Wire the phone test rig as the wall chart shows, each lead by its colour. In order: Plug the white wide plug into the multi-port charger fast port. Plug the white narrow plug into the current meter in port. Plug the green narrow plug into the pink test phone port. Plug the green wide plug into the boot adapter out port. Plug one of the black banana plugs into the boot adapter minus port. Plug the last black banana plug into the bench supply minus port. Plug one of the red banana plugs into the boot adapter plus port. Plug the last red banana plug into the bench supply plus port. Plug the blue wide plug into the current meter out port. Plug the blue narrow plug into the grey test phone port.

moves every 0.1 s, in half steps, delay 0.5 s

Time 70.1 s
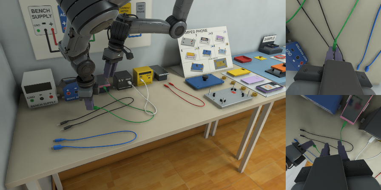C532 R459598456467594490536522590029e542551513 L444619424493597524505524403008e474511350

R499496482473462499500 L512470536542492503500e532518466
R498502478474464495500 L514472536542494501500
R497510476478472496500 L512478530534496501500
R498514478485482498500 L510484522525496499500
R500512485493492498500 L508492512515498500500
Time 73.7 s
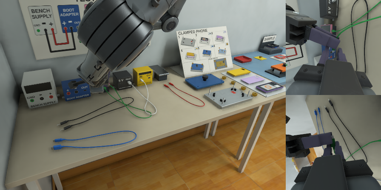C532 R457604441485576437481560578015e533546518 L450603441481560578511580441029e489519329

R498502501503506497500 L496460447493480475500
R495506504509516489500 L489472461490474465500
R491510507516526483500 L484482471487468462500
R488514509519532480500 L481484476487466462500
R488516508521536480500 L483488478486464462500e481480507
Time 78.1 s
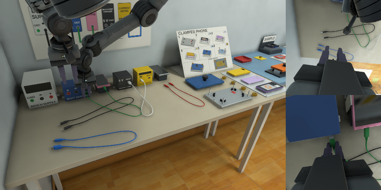C532 R429627458489597524591500541015e502533487 L434582408494598516594500535029e474500335

hold
hold
R492498517
R491498521
R490496524
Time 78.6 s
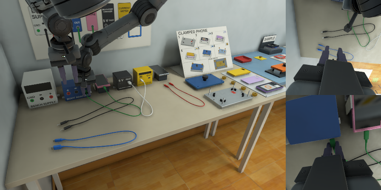C532 R429626459490597522591500542015e502533488 L434582408494598516594500535029e474500335

R488496526
hold
hold
R494498510
R499500502
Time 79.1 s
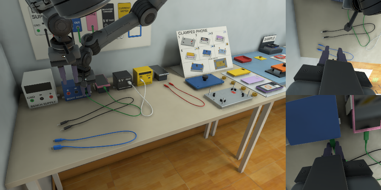C532 R429626460490597522591500542015e501533488 L434582408494598516594500535029e474500335

R501500496
R502500493
R504500493
hold
hold
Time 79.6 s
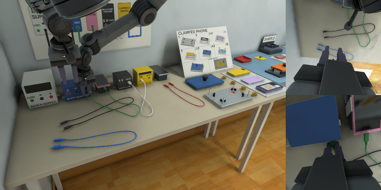C532 R428627461490597523591500541015e501533488 L434582409494598516594500535029e474500335

R504500493500500500514
hold
hold
hold
hold
hold
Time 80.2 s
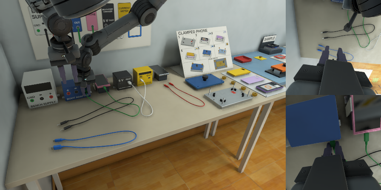C532 R428627461489596524591500541015e502533488 L433582409494598516594500535029e474500335

R499490498 L498506492500494500500
R501474496 L496516478498484501500
R507454488 L496524464498474501500
R511436478 L494530456500468500500e516506475
R528432474497492497500 L494534450499466498500
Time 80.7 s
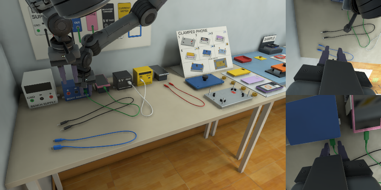C532 R429627459489597524591500541029e502533487 L434582408494598516594500535029e474500335

R552438479495476495500 L491534446500464500500
R574450490494464493500 L494534450500464500500
R585462491494460493500 L495534452500466500500
R576472491495462495500 L492530457501470502500
R561482494497468497500e561526473 L494522464501476502500
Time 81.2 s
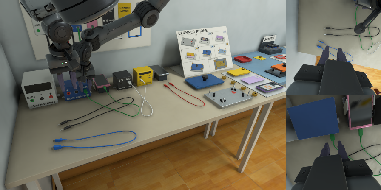C532 R431615456489597523591500542029e507538490 L432588400491599514584500555029e478502330

R538490496497480497500e535514476 L498514478501484502500
R515496496
R504500499
hold
hold
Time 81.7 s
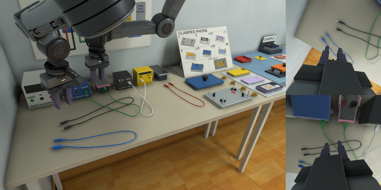C532 R452602453487598513570500571029e529549488 L431597386487599510561500579029e483506324

B502496496
B509486486
L497500505 B515476475
B517472472
B514478478
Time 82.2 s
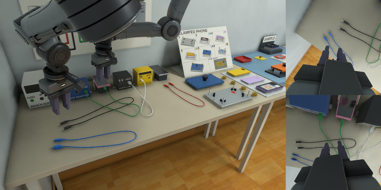C532 R454602453487598512568500573029e531550487 L430598385486598510559500581029e484506323

hold
hold
hold
hold
L500500506
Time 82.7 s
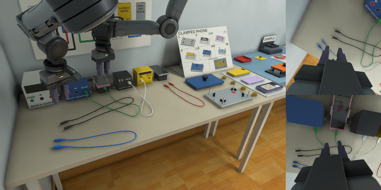C532 R450602474488598513574500568029e530550501 L421598408486598512565500576029e471506342

hold
hold
hold
L500502500500498500500
L497508503498486501500
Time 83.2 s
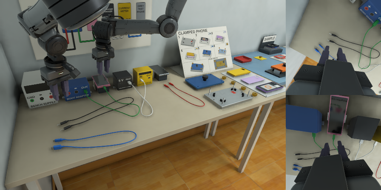C532 R450602473488599513574500568029e530550501 L422598407486598511565500576029e471506342

L495514505498470501500
L494520508498458501500
L491524507499452502500
L492526508499450502500
L491526507499450502500
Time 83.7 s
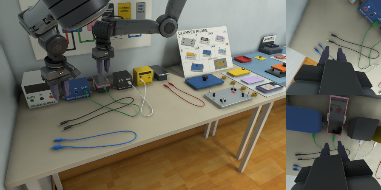C532 R450602473488599513574500568029e530550501 L422598407486598511563501577029e470507342

L492526508501450502500
L492528508501450502500
L492530508501450502500
L492530508501450504500e499518534
L492530508501448504500
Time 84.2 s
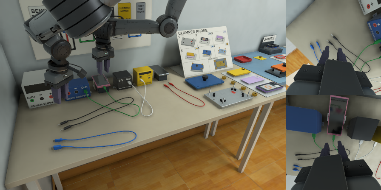C532 R450602473488599513574500568029e530550501 L419605409482598501521503598029e470513350

L491532507501450502500
L494538508501450502500
L494540508501452504500
L496540507501462504500
L497534505501476502500
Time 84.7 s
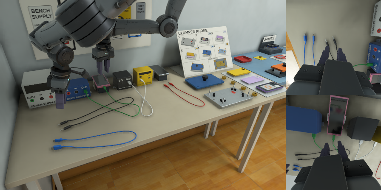C532 R450602473488599513574500568029e530550501 L417613411481598494476502597029e470519359

L499520502500488500500
L500508500500496500500
hold
hold
hold
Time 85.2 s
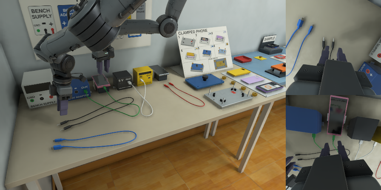C532 R450602473488599513574500568029e530550501 L416623413483598487438500579029e472525370

L499516498500502500500
L499532498500504500500
L501540498
L500538500501502502500
L500530500501502502500
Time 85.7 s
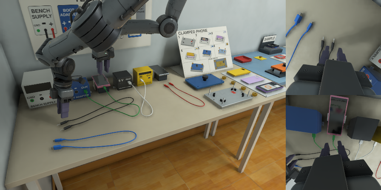C532 R450602473488599513574500568029e530550501 L416625413484598486435500576029e472525371

L500518500
L500508500
hold
L500504500500500500471
hold
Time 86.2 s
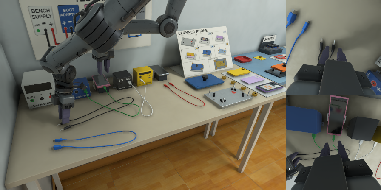C532 R450602473488599513574500568029e530550501 L416634413483598486437500578029e473528375

hold
hold
hold
hold
hold
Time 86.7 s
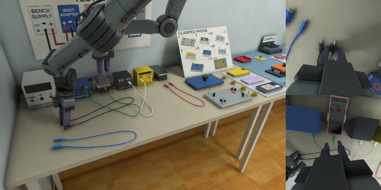C532 R450602473488599513574500568029e530550501 L416635413484598487437500578025e474528376

hold
L499478504502512499500e491488482
L499454511501526498500
L498448515501538498500
L500460521501548498500
L500470523501552496500
L498474523501552496500
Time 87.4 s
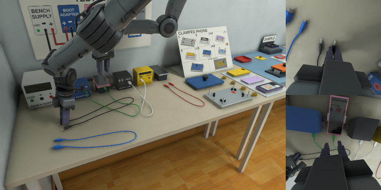C532 R451602473488599513574500568029e530550501 L416633414483598488441500580010e473527374

L499478525501552498500
L501484525502550499500e486478494
L500488523502550499500
L498488523502552499500
L499488525500552500500
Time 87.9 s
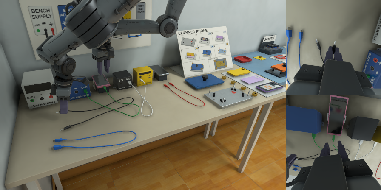C532 R450602473488599513574500568029e530550501 L415622420482598498486500599010e469521368

L499490525500552500500
L497492528502552501500
L497494526501552502500
L499496527501552502500
L498498532501552502500e486484525
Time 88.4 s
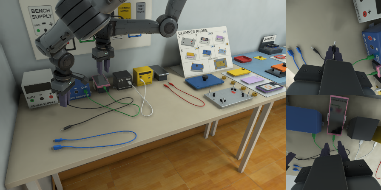C532 R450602473488599513574500568029e530550501 L415619426484598506531499595010e466516368

L496500532501550504500e485484529
L494502533501548504500
L494508531501540502500
L493510529501526502500
L497506518501512502500
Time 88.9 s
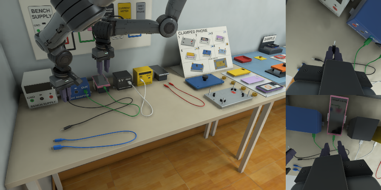C532 R450602473488599513574500568029e530550501 L414617435488598515577499564010e462512372

L499502504500504500500
hold
hold
hold
L519506509
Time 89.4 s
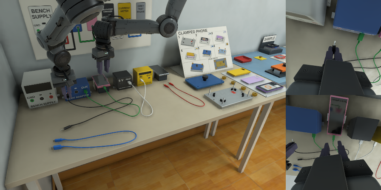C532 R450602473488599513574500568029e530550501 L413619441491598519591501541010e461511381

L537514523
L539524535
L528528542
L514520538
L501510527
L495504518
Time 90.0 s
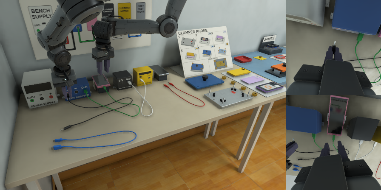C532 R450602473488599513574500568029e530550501 L416620443491598519591500541010e462512381

L494502514
L495500512
L496500509
L494500510
L495498512
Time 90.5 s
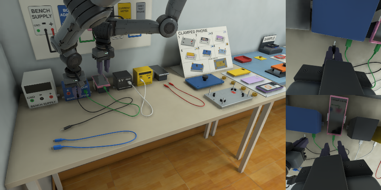C532 R450602473488599513574500568029e530550501 L420625452491598519591500541010e464516390

L495498514
L494498514
L494498514
hold
hold
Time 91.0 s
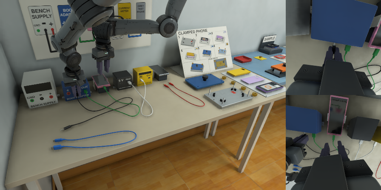C532 R450602473488599513574500568029e530550501 L419625455491598519591500541010e465516395

hold
L495496514
L493496519
L490494525
L487494528
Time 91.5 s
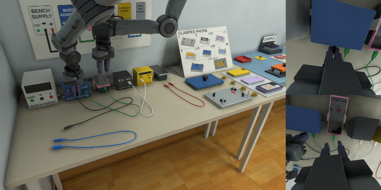C532 R451602473488599513574500568029e530550501 L418625456491598518591500541010e465516398

L487494528
L490494524
L495496512
L499498504
L502498499
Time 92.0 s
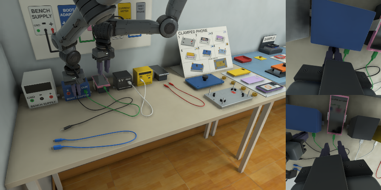C532 R451602472488599512574500568029e530550501 L418625457492598517591500541010e466515402

L503500495
hold
hold
L503498495500502500519
hold
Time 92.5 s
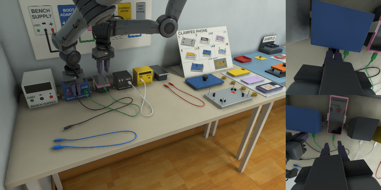C532 R450602473488599513574500568029e530550501 L418625458491598518591501541010e465516399

L503498495499500498500
hold
hold
hold
L500498500
